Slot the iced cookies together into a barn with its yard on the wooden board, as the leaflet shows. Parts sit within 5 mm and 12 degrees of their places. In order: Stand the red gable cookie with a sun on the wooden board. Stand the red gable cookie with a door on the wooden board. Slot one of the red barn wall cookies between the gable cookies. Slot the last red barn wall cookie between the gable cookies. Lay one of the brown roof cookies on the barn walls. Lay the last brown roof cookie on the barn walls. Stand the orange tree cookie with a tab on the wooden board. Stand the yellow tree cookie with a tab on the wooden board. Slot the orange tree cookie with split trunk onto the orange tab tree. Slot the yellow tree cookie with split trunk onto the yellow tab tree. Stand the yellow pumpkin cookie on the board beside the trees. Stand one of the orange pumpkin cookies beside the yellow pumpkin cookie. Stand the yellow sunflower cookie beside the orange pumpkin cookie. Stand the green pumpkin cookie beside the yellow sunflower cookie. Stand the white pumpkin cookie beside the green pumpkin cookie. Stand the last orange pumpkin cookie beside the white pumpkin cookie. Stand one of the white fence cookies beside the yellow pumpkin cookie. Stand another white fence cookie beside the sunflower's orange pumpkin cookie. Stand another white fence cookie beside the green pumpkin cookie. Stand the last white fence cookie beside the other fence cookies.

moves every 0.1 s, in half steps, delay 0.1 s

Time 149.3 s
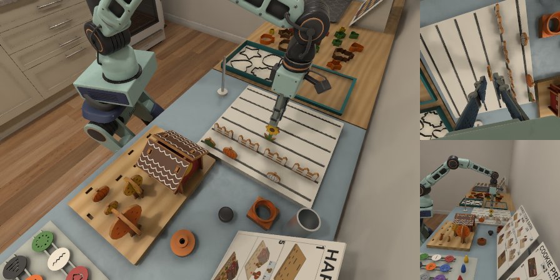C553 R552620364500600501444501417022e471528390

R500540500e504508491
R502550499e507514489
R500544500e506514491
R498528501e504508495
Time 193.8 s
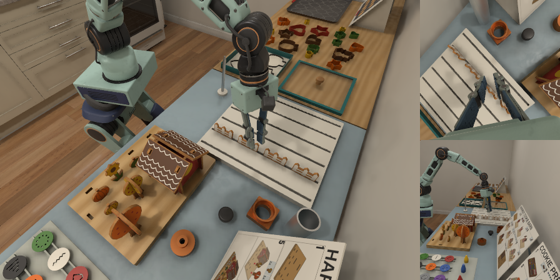C553 R533620343516597482412506453022e454514394

R582516476491468496500
R579514476491468496500
R573516477492470495500
R566520478493474497500e531550467
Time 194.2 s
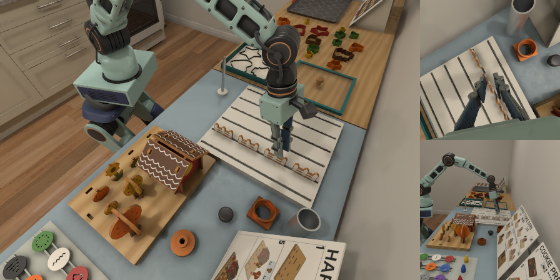C553 R551623337522596481426504432022e464524387

R560522480493478497500
R548524483493484497500
R533522489496490498500
R515510493
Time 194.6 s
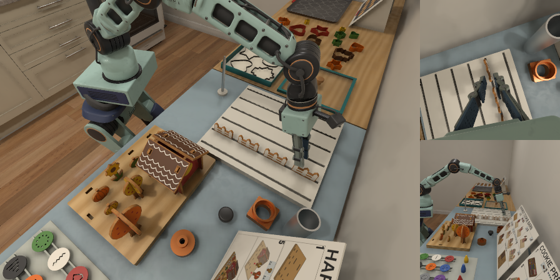C553 R566628333527594481441501419022e471535381

R503504498499498498500
hold
hold
hold
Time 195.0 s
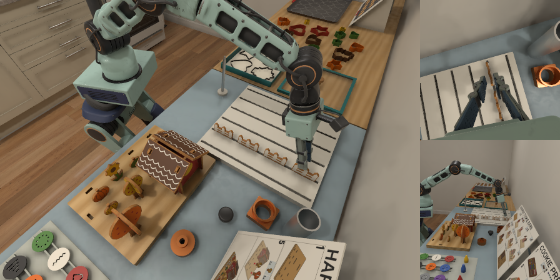C553 R568630332528594481443501418022e472537380

hold
hold
R505510497
R509522495501500502500
R514538492
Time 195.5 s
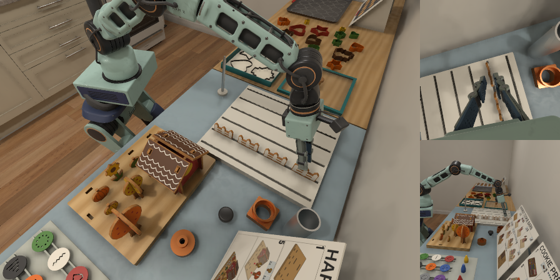C553 R569631332528594481443501418022e472538380

R515548491
R514542492
R508528493
R502514496
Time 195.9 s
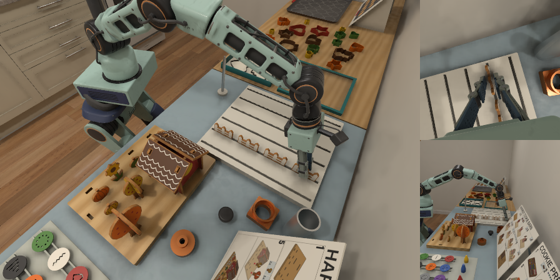C553 R571640330527594482443501418022e477545379

R502504499
hold
R500500500500500500485
hold
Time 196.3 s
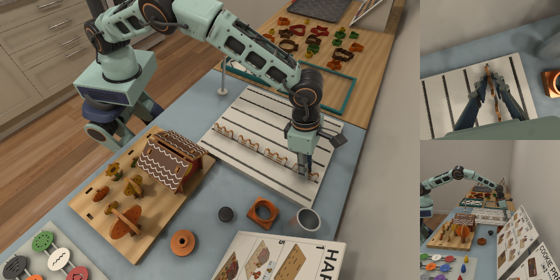C553 R572641330528594482443501418022e477546378

hold
hold
hold
hold
R500484500
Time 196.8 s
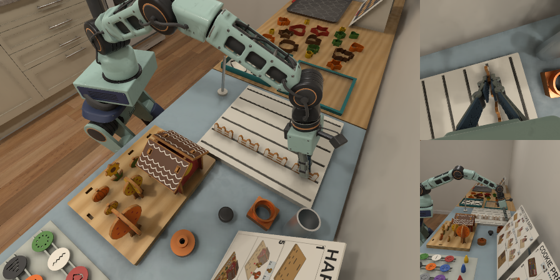C553 R572641330528594482443501418006e477546378

R500466500
R497440499
R489422497
R474408495
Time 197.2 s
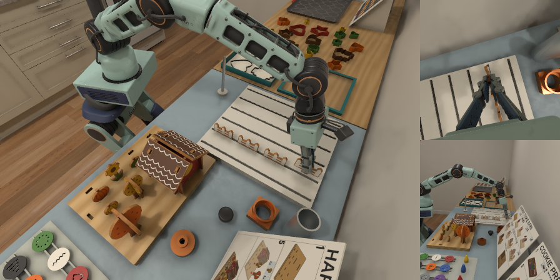C553 R571632329528594482443501418006e476543379

R455408492
R433420487
R414438482
R401460480e421440501
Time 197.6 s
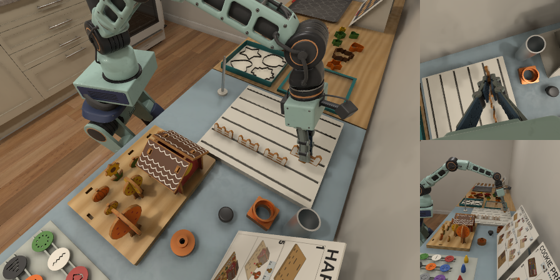C553 R560614327528594481443501418006e467531381

R399476480e422448503
R393490478e426454505
R394496480e430460508
R393498478
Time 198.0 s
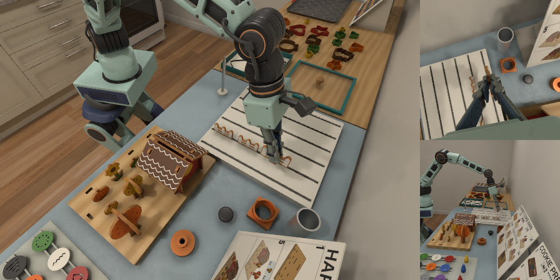C553 R537609322528594481443501418006e449518382

R393498478
R393498478
R393500478
R393500478
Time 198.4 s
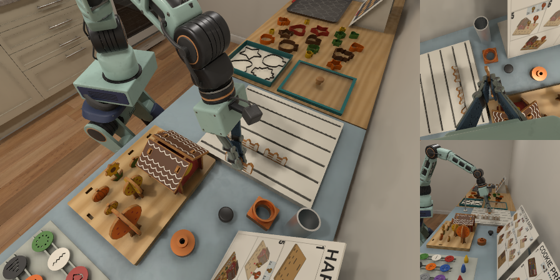C553 R514608318528594481443501418006e435511386

R390498478
R394498480499500503500
R394498480
R392498479
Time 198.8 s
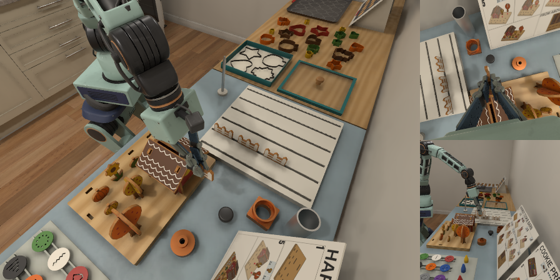C553 R494608314528594481443501418006e424507390

R390498478e453492512
R393500478
R393498478500500500500
R393498478
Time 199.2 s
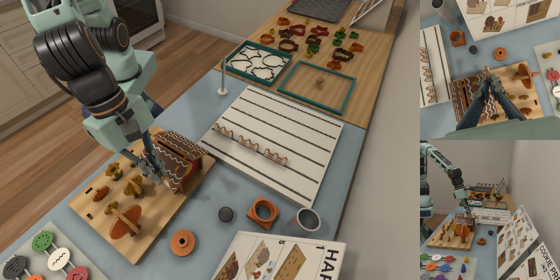C553 R467608308528594481443500418006e414504394

R392498479
R396500479
R401504480
R404512481
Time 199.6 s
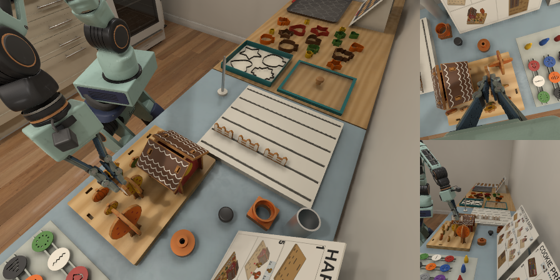C553 R445607304529594481443500418006e407504395

R411522481
R425532485
R433542487
R447548490e468518478
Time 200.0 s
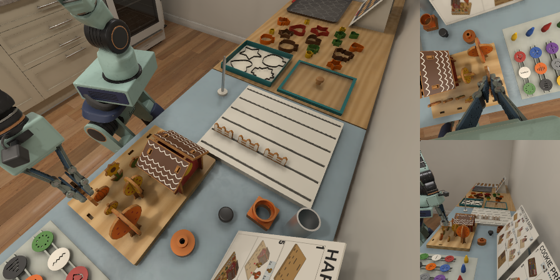C553 R427613300529594481443501418006e401506392

R463552492e469520476
R474554495
R481554495
R487550498
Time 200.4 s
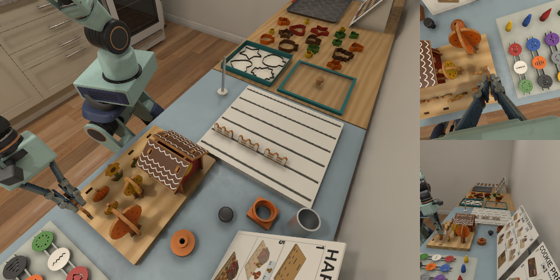C553 R419623299529594481443501418006e394511387

R495544499
R497536499
R498528501
R498520501
